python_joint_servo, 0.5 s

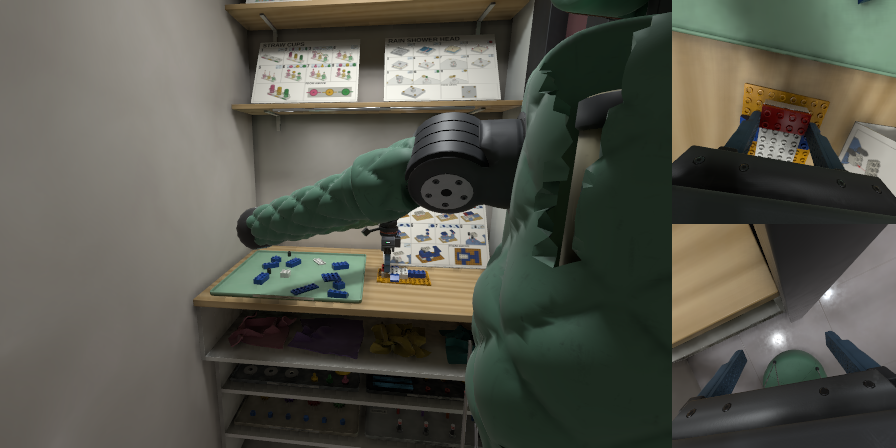R joints 60 39 -99 144 -146 98 -76, 423 -61 24, 34 0 -94, 0 -100 0, 110. L joints 39 65 -48 111 68 -90 138, 675 441 44, 2 0 -100, 99 16 2, 63. Torso joints 758. Base. Camera -505 241 472, 92 31 -22, 32 -95 0
right.servo_j([1.042, 0.674, -1.726, 2.506, -2.551, 1.716, -1.328])
right.gripper.move(0.110)
left.servo_j([0.677, 1.130, -0.845, 1.934, 1.193, -1.569, 2.403])
left.gripper.move(0.063)
torso.move(0.758)
base.move(0.000, 0.000, 0.000)

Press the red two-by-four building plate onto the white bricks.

left.servo_j([0.676, 1.126, -0.846, 1.929, 1.190, -1.566, 2.401])
left.gripper.move(0.052)
